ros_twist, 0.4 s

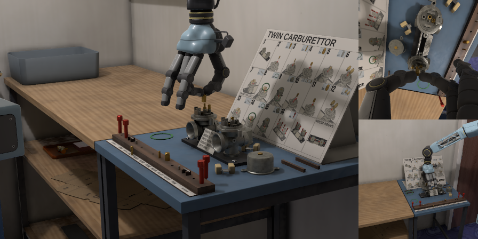R 770 167 932, 0 -1 -100, -100 1 0, 3, tips 0 -15 158, 30 95 177, 0 11 160, -30 94 177. Base. Camera -172 -953 1232, 59 77 -24, 79 -62 -3

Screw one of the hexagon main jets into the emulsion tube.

twist: {linear: {x: 0.002, y: 0.001, z: -0.007}, angular: {x: 0.00, y: 0.00, z: 0.00}}
gripper: {position: 0.000}
thumb: {thumb_x: 0.000, thumb_y: 0.000, thumb_z: 0.000}
index: {index_x: 0.000, index_y: 0.000, index_z: 0.000}
middle: {middle_x: 0.000, middle_y: 0.000, middle_z: 0.000}
ring: {ring_x: 0.000, ring_y: 0.000, ring_z: 0.000}
cmd_vel: {linear: {x: 0.000, y: 0.000}, angular: {z: 0.000}}
